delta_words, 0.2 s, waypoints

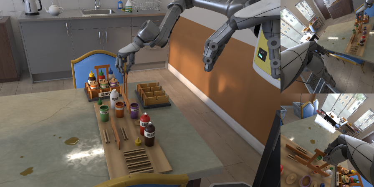R -69 467 1104, -8 100 -2, -96 -8 -27, 0, tips 17 43 134, 25 59 136, 7 59 135, -11 47 60. L 204 174 447, 0 100 0, 94 0 -34, 104, tips 9 10 133, 25 -112 135, 7 -113 135, -11 -113 131. Base. Camera 763, 1 47 88, 100 -1 0

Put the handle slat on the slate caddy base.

R right 52 down 1 away 90 tipright 1t508550466i493472484m497476484r500500500 L right 0 tipaway 0 B500500500
